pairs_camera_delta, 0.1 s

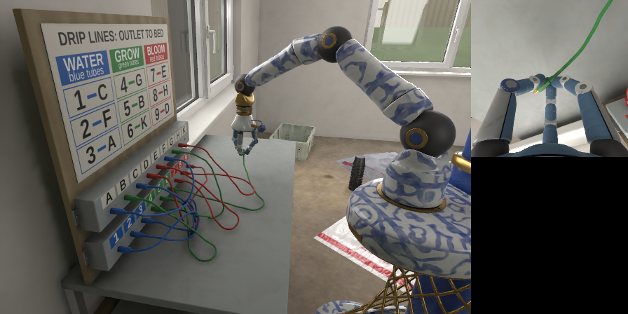R 28 -21 1147, -2 91 40, -97 8 -23, 7, tips 0 -16 146, 8 8 145, -5 6 143. Base. Camera 529, 0 -92 -40

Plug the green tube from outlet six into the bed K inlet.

position x=-6 y=-16 z=-21 rotation rx=+0.5 ry=-10.0 rz=-3.3 grip=-7 thumb thumb_x=+0 thumb_y=+16 thumb_z=-8 index index_x=-13 index_y=-11 index_z=-9 middle middle_x=+9 middle_y=-8 middle_z=-6 | base forward=+0 left=+0 turn_left=+0.0
